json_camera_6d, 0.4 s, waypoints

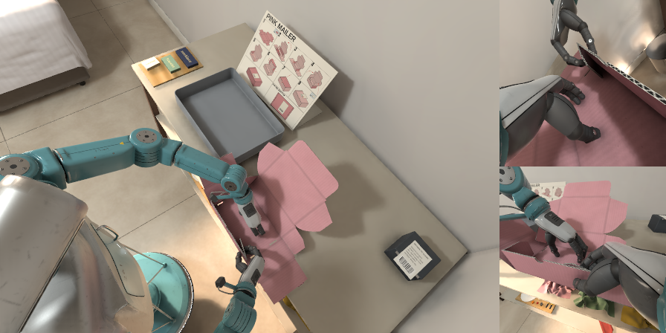R -24 286 888, -41 -19 89, 84 -47 29, 9, tips 16 38 122, 21 65 123, 4 59 125. L 4 200 967, 4 38 92, -55 -76 34, 66, tips 15 -6 124, 21 -89 125, 4 -85 125. Base. Camera 1767, 9 -45 -89
{"right": {"position": [-0.024, 0.286, 0.888], "rotation": [-0.358, -0.863, -0.355, 0.837, -0.466, 0.288], "gripper": 0.009, "thumb": [0.016, 0.038, 0.122], "index": [0.021, 0.065, 0.123], "middle": [0.004, 0.059, 0.125]}, "left": {"position": [0.004, 0.200, 0.967], "rotation": [-0.836, 0.518, -0.180, -0.547, -0.764, 0.342], "gripper": 0.066, "thumb": [0.015, -0.006, 0.124], "index": [0.021, -0.089, 0.125], "middle": [0.004, -0.085, 0.125]}, "base": [0.000, 0.000, 0.000]}

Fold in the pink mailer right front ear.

{"right": {"position": [-0.024, 0.287, 0.889], "rotation": [-0.369, -0.857, -0.360, 0.838, -0.475, 0.270], "gripper": 0.003, "thumb": [0.016, 0.040, 0.122], "index": [0.021, 0.064, 0.123], "middle": [0.004, 0.057, 0.125]}, "left": {"position": [0.001, 0.204, 0.981], "rotation": [-0.837, 0.515, -0.183, -0.546, -0.768, 0.334], "gripper": 0.062, "thumb": [0.015, -0.009, 0.124], "index": [0.021, -0.085, 0.125], "middle": [0.004, -0.085, 0.125]}, "base": [0.000, 0.000, 0.000]}
